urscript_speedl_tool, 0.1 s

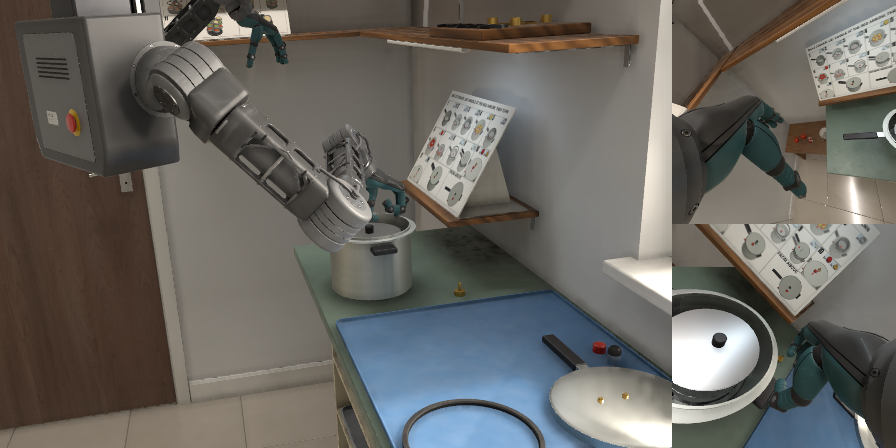R 92 480 1496, 3 100 -3, 89 -1 46, 25, tips 17 19 107, 16 76 108, 6 43 74, -10 40 66. L -194 125 1858, 0 100 0, -74 0 -67, 96, tips 15 12 123, 21 -106 124, 4 -106 125, -13 -107 122. Base. Camera 687, -2 31 95, 100 6 0

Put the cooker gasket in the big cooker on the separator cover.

speedl(in_tool([-0.229, -0.030, 0.074, 0.00, 0.00, 0.00]), a=5) # right
rq_move(208) # right
set_thumb([-0.005, -0.010, -0.002]) # right
set_index([0.004, -0.011, 0.001]) # right
set_middle([0.000, 0.000, 0.000]) # right
set_ring([0.000, 0.000, 0.000]) # right
speedl(in_tool([0.000, 0.000, 0.000, 0.00, 0.00, 0.00]), a=5) # left
rq_move(0) # left
set_thumb([0.000, 0.000, 0.000]) # left
set_index([0.000, 0.000, 0.000]) # left
set_middle([0.000, 0.000, 0.000]) # left
set_ring([0.000, 0.000, 0.000]) # left
set_base([0.000, 0.000, 0.00])
